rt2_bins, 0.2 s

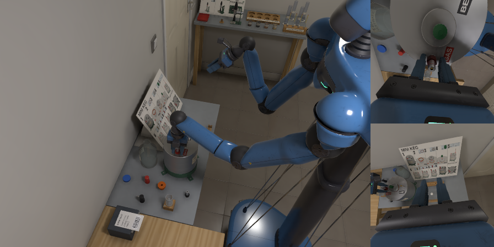R 509 -364 461, 71 4 -71, 5 -100 -1, 24. L 588 1 210, 0 1 -100, -100 1 0, 32. Base. Camera 375 863 1355, 14 -67 -73, -97 -23 2

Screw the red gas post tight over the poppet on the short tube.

0 128 128 128 128 128 128 191 128 128 128 128 128 183 167 128 128 128
